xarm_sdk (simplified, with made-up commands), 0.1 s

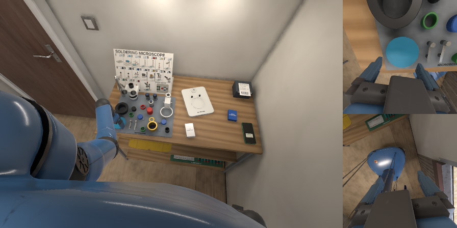R 137 -220 161, 5 0 -100, 0 -100 0, 94. L 434 510 46, 1 0 -100, -6 -100 0, 94. Base. Camera 95 23 955, 49 15 -86, 30 -95 0
right.set_servo_cartesian([137.0, -220.3, 161.1, -179.9, -2.9, 0.1])
right.set_gripper_position(850)
left.set_servo_cartesian([433.9, 509.7, 45.7, 180.0, -0.3, -3.4])
left.set_gripper_position(850)
base.move(0.0, 0.0, 0.0)

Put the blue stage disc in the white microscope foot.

right.set_servo_cartesian([136.8, -221.8, 160.5, -179.9, -2.7, 0.1])
left.set_servo_cartesian([434.1, 508.6, 46.3, 180.1, -0.3, -3.4])
base.move(0.1, -0.1, 0.0)
